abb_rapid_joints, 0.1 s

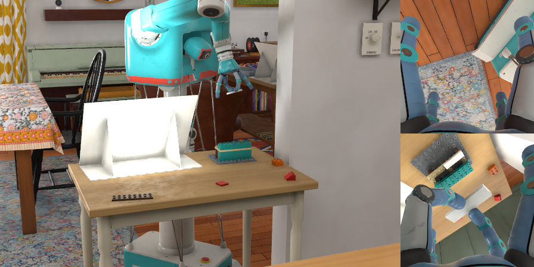R joints 105 33 -100 132 -107 71 -27, 320 -78 998, 31 -3 -95, 82 -50 28, 11, tips 0 -12 111, 79 0 120, 0 12 111, -79 0 120. L joints -38 7 1 46 65 -13 96, -132 349 476, 7 -3 -100, 97 -22 8, 126, tips 0 73 123, 73 0 123, 0 -73 123, -73 0 123. Torso joints 514. Base. Camera 1244 -2013 1339, -47 85 -23, 87 49 0
T_ROB_R: MoveAbsJ [105.2,33.3,-100.3,131.6,-107.1,71.0,-26.6], vmax, fine, tool0;
T_ROB_R: g_MoveTo 10.6;
T_ROB_R: Set_thumb [0.0,-12.1,110.8];
T_ROB_R: Set_index [79.4,0.0,119.9];
T_ROB_R: Set_middle [0.0,11.9,111.3];
T_ROB_R: Set_ring [-78.9,0.0,119.8];
T_ROB_L: MoveAbsJ [-38.0,6.7,1.3,46.3,65.4,-13.2,95.6], vmax, fine, tool0;
T_ROB_L: g_MoveTo 126.1;
T_ROB_L: Set_thumb [0.0,72.7,123.1];
T_ROB_L: Set_index [72.8,0.0,123.1];
T_ROB_L: Set_middle [0.0,-72.8,123.1];
T_ROB_L: Set_ring [-72.8,0.0,123.1];
Set_torso [514.5];
Set_base [0.0,0.0,0.0];

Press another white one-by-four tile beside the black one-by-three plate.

T_ROB_R: MoveAbsJ [105.2,33.2,-100.2,131.6,-106.9,71.2,-26.2], vmax, fine, tool0;
T_ROB_R: g_MoveTo 0.0;
T_ROB_R: Set_thumb [0.0,-8.8,108.4];
T_ROB_R: Set_index [80.2,0.0,119.8];
T_ROB_R: Set_middle [0.0,6.0,107.5];
T_ROB_R: Set_ring [-79.0,0.0,119.8];
T_ROB_L: MoveAbsJ [-37.9,6.7,1.4,46.3,65.1,-13.3,95.9], vmax, fine, tool0;
Set_base [0.4,1.4,-5.1];
